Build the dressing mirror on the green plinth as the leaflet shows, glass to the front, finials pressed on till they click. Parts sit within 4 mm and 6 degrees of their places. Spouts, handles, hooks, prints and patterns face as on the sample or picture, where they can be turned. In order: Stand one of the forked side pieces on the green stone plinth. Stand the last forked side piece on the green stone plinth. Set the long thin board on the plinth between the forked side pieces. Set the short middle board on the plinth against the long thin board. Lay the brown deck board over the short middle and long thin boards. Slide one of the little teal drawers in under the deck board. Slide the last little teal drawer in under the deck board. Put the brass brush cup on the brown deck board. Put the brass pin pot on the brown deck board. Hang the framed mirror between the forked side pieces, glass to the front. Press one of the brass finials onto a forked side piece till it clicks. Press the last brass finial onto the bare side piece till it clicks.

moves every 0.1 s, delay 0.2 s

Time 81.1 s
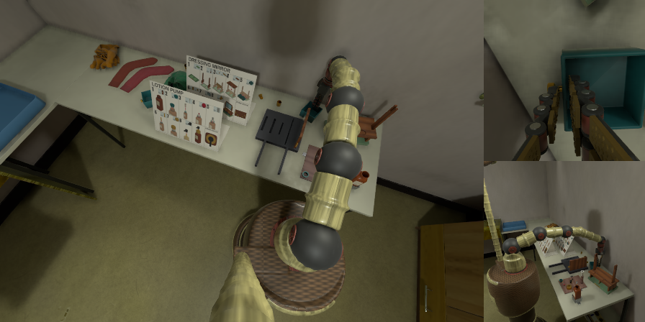C567 R613732443500600499432500427008e580623350 E502567

hold
hold
hold
R499493498
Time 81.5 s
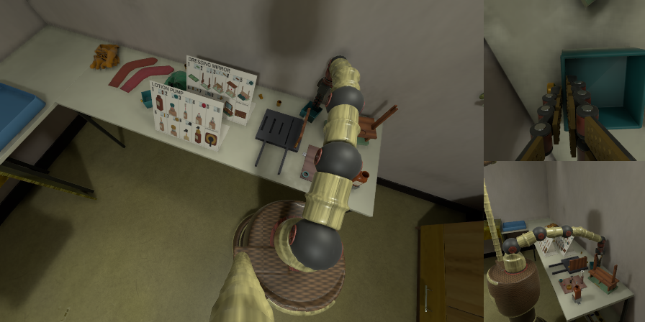C567 R613732443500600499432500427004e580623350 E502567

R499487498
R499479498
R498474497
R498479498
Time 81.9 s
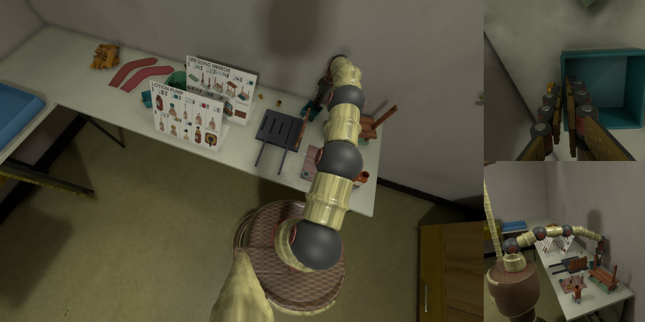C567 R613729443500600500432500427004e580621350 E502567

hold
hold
hold
R499483498
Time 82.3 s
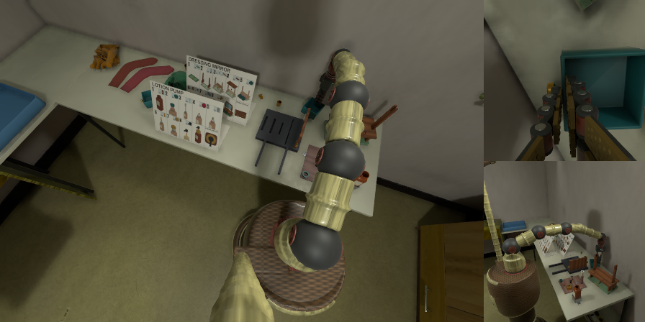C567 R613723443500600499432500427004e580616350 E502567

R499468498
R499452498
R499447497
R499441499
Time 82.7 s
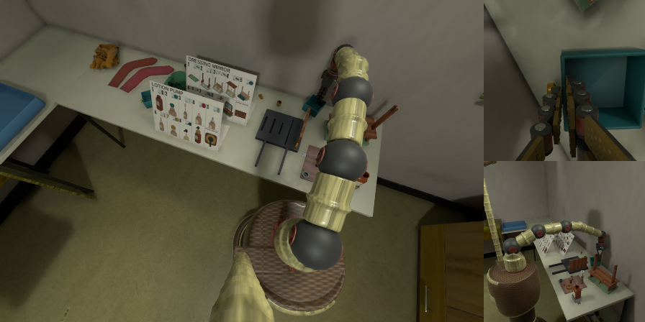C567 R613716443500600500432500427004e579612348 E502567

R499441498
R499441499
R499441498
R500441495500502500500
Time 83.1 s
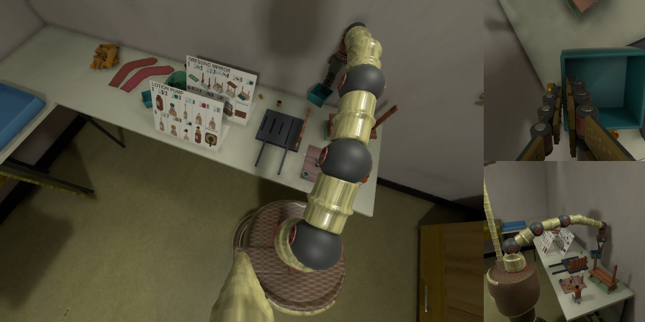C567 R613692443500600500432500427004e579599345 E502567

R503442490500506500500
R508445482500514500500
R513452473499521501500
R517465464499528501500
